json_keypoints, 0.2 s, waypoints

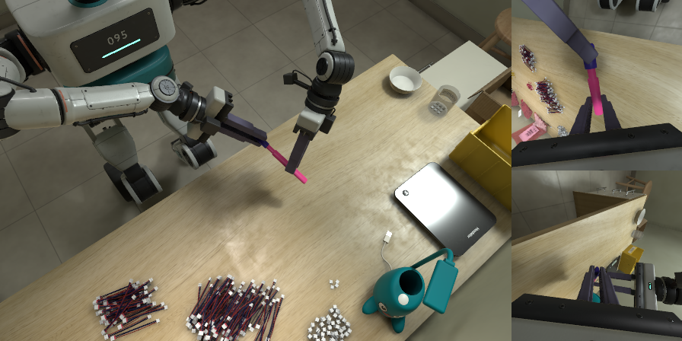R 493 157 131, 53 62 -58, 13 61 78, 12. L 591 189 103, 16 -44 -88, -39 79 -47, 22. Camera 862 -144 885, -36 28 -89, 60 80 1
{"right": {"points": [429.5, 83.2, 200.5, 491.2, 147.6, 118.7, 495.5, 167.1, 143.4]}, "left": {"points": [571.6, 242.0, 209.1, 583.2, 205.2, 93.6, 599.4, 172.0, 113.4]}}

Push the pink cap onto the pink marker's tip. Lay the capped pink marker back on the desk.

{"right": {"points": [442.2, 86.0, 195.4, 504.8, 153.9, 118.2, 507.6, 166.3, 133.9]}, "left": {"points": [571.4, 241.8, 209.2, 587.1, 196.5, 98.7, 595.0, 180.3, 108.4]}}
